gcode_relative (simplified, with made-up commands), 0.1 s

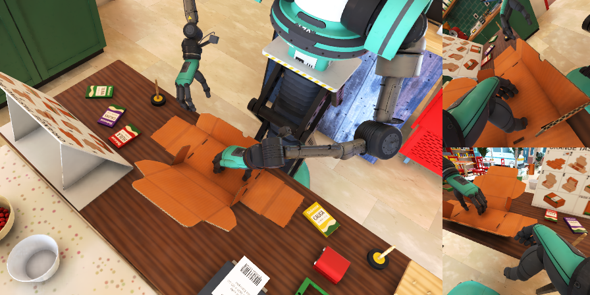R 299 -210 936, -1 54 -84, 100 3 1, 68, tips 15 6 124, 21 88 126, 4 88 125, -13 88 122, -27 88 109. L 428 40 908, 0 2 -100, -3 100 2, 58, tips 15 -10 124, 21 -84 125, 4 -83 125, -12 -84 121, -28 -86 109. Base. Camera 913 310 1750, -50 -34 -80, -63 78 6

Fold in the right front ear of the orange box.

T1 G91 G1 X-2.1 Y15.4 Z-4.5 A0.7 B0.0 C0.2 S69.9
T2 G91 G1 X0.0 Y0.0 Z0.0 A0.0 B0.0 C0.0 S62.8
T2 M100 (index) 0.1 1.1 -0.6
